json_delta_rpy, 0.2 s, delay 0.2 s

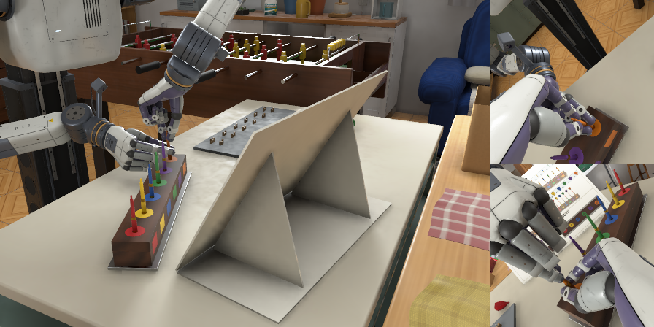R 419 -5 73, 62 74 -28, 76 -64 0, 0, tips 15 37 124, 16 53 126, 7 44 66, -10 41 59, -22 41 54. L 418 -4 109, 1 0 -100, 99 12 1, 0, tips 15 -39 124, 16 -55 126, 6 -45 65, -10 -42 58, -22 -41 52. Base. Camera 1149 -628 448, -58 71 -40, 77 63 0

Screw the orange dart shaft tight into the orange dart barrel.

{"right": {"grip": 0.01}, "left": {"position": {"x": -0.9, "y": 0.6, "z": 0.1}, "rotation": {"roll": 0.0, "pitch": 0.3, "yaw": -24.3}, "thumb": {"thumb_x": 1.0, "thumb_y": -0.4, "thumb_z": 0.0}}}
